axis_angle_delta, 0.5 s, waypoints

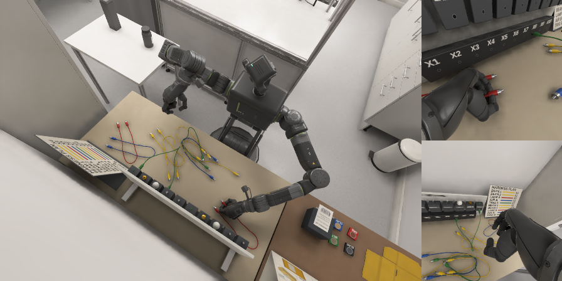R 450 -247 384, 16 23 -96, 82 -57 0, 12, tips 17 28 106, 17 66 108, 6 43 74, -10 40 66, -21 39 60. L 596 137 -2, -15 -51 -85, -96 28 0, 2, tips 18 -33 106, 18 -57 108, 6 -44 72, -10 -40 64, -21 -39 58. Base. Camera 820 72 1105, -42 -16 -89, -51 85 9

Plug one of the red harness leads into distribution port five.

right position: 0.0 0.0 0.0; gripper: 1.2; thumb: -0.1 0.0 0.0; index: 0.0 0.0 0.0; middle: 0.0 0.0 0.0; ring: 0.0 0.0 0.0; little: 0.0 0.0 0.0
left position: 0.0 -0.1 2.1; gripper: 0.0; thumb: 0.0 -0.9 -0.4; index: 0.2 1.0 -0.5; middle: 0.0 0.0 -0.6; ring: 0.0 0.0 -0.6; little: 0.0 0.0 -0.4
base: 0.0 0.0 0.0
